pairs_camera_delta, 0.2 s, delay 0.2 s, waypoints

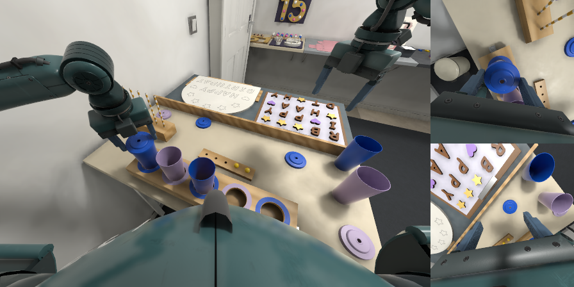R 328 -129 400, 0 66 75, 50 65 -58, 88. L -217 -8 407, -8 53 84, 86 -39 32, 74. Base. Head 0 48. Camera 1296, 0 -67 -74

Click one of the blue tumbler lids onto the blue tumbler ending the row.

R: position x=+0 y=+0 z=+0 rotation rx=+0.0 ry=-0.7 rz=-0.1 grip=-1 | L: position x=+1 y=+0 z=+5 rotation rx=-5.9 ry=-1.1 rz=+0.2 grip=-10 | base forward=+0 left=+0 turn_left=-0.1 | head pan=+0.1 tilt=-0.1
